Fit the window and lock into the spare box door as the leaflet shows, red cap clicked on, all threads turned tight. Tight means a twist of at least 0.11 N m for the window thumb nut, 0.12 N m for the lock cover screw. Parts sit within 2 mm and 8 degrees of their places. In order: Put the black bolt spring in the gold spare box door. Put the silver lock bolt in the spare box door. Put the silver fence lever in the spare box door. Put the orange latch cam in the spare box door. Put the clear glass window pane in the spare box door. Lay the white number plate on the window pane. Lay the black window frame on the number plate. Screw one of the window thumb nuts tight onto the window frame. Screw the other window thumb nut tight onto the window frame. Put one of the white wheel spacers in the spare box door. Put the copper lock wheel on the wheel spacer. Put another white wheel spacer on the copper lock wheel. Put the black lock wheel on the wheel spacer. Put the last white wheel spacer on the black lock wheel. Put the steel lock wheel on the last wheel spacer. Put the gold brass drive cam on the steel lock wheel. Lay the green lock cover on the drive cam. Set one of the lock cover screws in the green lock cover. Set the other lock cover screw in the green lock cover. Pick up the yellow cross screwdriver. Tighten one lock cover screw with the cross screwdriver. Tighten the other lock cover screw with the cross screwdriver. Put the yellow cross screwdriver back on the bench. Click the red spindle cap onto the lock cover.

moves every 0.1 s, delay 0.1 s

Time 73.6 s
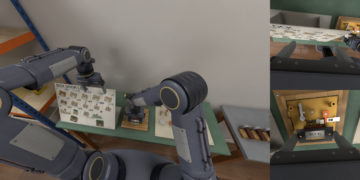C548 R499670332500600500599500484103e529550293 L440612349500600500599500485110e424536274

R500501499
R500501499
R500501499
R501501498
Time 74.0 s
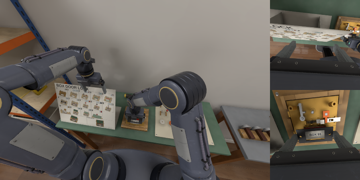C548 R499670332500600500599500484103e528550294 L440612349500600500599500485110e424536274

hold
R502500499
R501500500
R501501500
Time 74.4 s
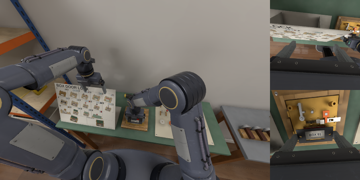C548 R499671332500600500599500484103e528550294 L440612349500600500599500485110e424536274

R500502499
R501503498
R501504498
R501504499
